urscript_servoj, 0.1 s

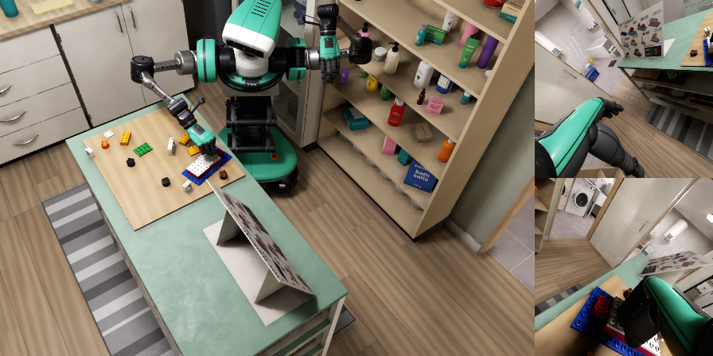R joints -39 118 72 99 116 -46 -15, 623 -167 53, 16 16 -97, 67 71 23, 0, tips 21 44 80, 17 47 124, 6 43 75, -10 40 67, -22 38 59. L joints 156 61 -70 104 99 -115 45, 422 280 278, 1 0 -100, -100 0 -1, 96, tips 15 12 123, 21 -106 124, 4 -106 125, -13 -107 122, -28 -104 102. Torso joints 74. Base. Camera 1857 -53 1412, -63 6 -78, 7 100 1
servoj([-0.6869, 2.0547, 1.2565, 1.7296, 2.0310, -0.8056, -0.2677]) # right
rq_move(255) # right
set_thumb([0.021, 0.044, 0.080]) # right
set_index([0.017, 0.047, 0.124]) # right
set_middle([0.006, 0.043, 0.075]) # right
set_ring([-0.010, 0.040, 0.067]) # right
set_little([-0.022, 0.038, 0.059]) # right
servoj([2.7236, 1.0636, -1.2290, 1.8104, 1.7324, -2.0010, 0.7780]) # left
rq_move(0) # left
set_thumb([0.015, 0.012, 0.123]) # left
set_index([0.021, -0.106, 0.124]) # left
set_middle([0.004, -0.106, 0.125]) # left
set_ring([-0.013, -0.107, 0.122]) # left
set_little([-0.028, -0.104, 0.102]) # left
set_torso([0.074])
set_base([0.000, 0.000, 0.0000])

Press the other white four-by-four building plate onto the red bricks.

servoj([-0.6669, 2.0670, 1.2664, 1.7173, 2.0330, -0.8510, -0.2532]) # right
set_ring([-0.010, 0.040, 0.066]) # right
servoj([2.7301, 1.0606, -1.2254, 1.8069, 1.7343, -2.0067, 0.7787]) # left
set_base([0.000, 0.000, 0.0001])
